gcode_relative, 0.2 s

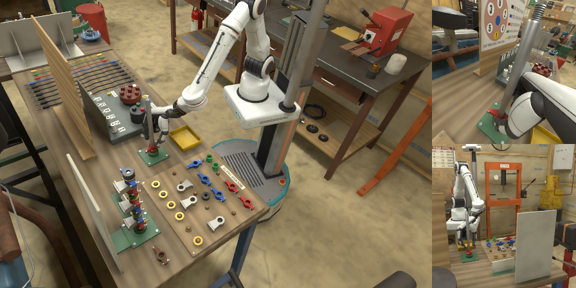R 631 187 88, 33 20 -92, 51 -86 0, 25, tips 21 34 176, 21 100 178, 9 62 105, -14 57 94, -31 56 84. Base. Camera 755 1105 983, -30 -64 -71, -93 35 8

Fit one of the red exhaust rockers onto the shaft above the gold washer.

G91 G1 X0.5 Y-0.7 Z0.4 A-0.1 B0.0 C7.7 S25.3
